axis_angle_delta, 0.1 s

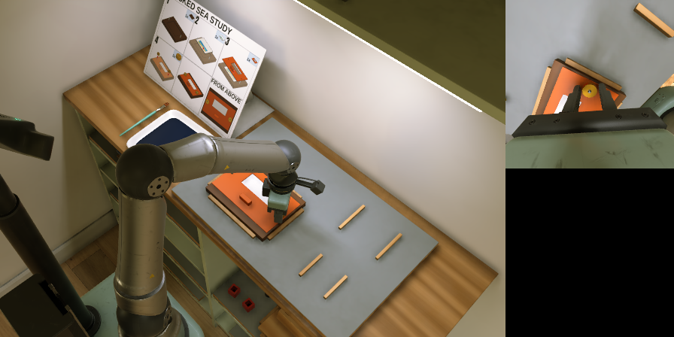R 456 -6 57, 0 0 -100, -83 -55 0, 34. Base. Camera -104 -497 1203, 42 44 -79, 73 -69 0

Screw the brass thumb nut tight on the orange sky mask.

position: 0.0 0.0 0.0; rotation: 0.00 0.00 1.00 24.0; gripper: 0.0
base: 0.0 0.0 0.0
